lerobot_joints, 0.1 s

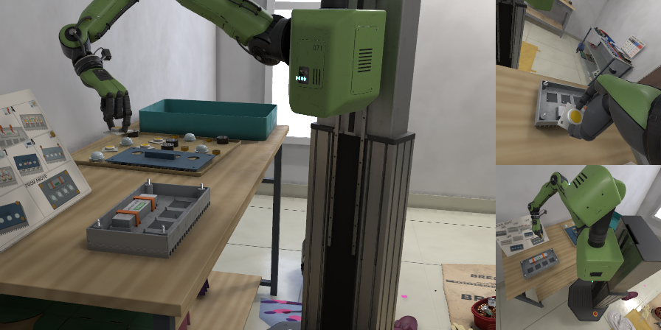R joints -40 135 90 64 61, 445 -318 197, -5 5 -100, -7 100 6, 20, tips 15 23 124, 16 71 125, 6 45 63, -10 42 56. Torso joints 649. Base. Camera 1097 733 461, -69 -66 -28, -69 72 2
{"j1.pos": -40.3, "j2.pos": 134.6, "j3.pos": 90.3, "j4.pos": 64.0, "j5.pos": 60.9, "grip.pos": 20, "thumb_x.pos": 15.2, "thumb_y.pos": 23.4, "thumb_z.pos": 123.7, "index_x.pos": 15.9, "index_y.pos": 71.0, "index_z.pos": 125.2, "middle_x.pos": 6.1, "middle_y.pos": 44.8, "middle_z.pos": 62.7, "ring_x.pos": -9.9, "ring_y.pos": 42.3, "ring_z.pos": 56.4, "t1.pos": 648.7, "forward.pos": 0.0, "left.pos": 0.0, "turn_left.pos": 0.0}

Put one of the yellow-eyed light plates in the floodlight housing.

{"j1.pos": -39.2, "j2.pos": 136.4, "j3.pos": 92.6, "j4.pos": 63.0, "j5.pos": 59.9, "grip.pos": 5, "thumb_x.pos": 15.6, "thumb_y.pos": 31.6, "thumb_z.pos": 122.2, "index_x.pos": 16.0, "index_y.pos": 62.7, "index_z.pos": 123.5, "middle_x.pos": 6.1, "middle_y.pos": 44.9, "middle_z.pos": 63.1, "ring_x.pos": -9.9, "ring_y.pos": 41.5, "ring_z.pos": 56.9, "t1.pos": 648.6, "forward.pos": 0.0, "left.pos": 0.0, "turn_left.pos": 0.0}
